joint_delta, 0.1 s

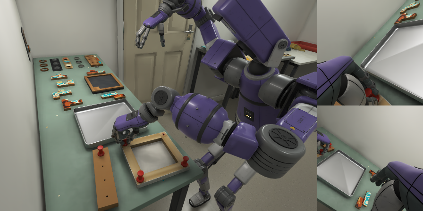R joints 71 126 -5 117 121 -70 20, 371 -361 278, 0 0 -100, 100 0 0, 96, tips 15 -12 123, 21 106 124, 4 106 125, -13 107 122. L joints 121 15 -84 86 57 -64 48, 613 -89 36, 6 -5 -100, -88 47 -8, 2, tips 15 -37 123, 24 -53 125, 6 -56 125, -10 -43 56. Torso joints 300. Base. Camera 794 345 481, -49 -69 -53, -85 52 10

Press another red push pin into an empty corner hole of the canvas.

R499500501499500500500500t500500500 L501495502491509495492501t500501500i500499500m500499500r500500500 B500500500
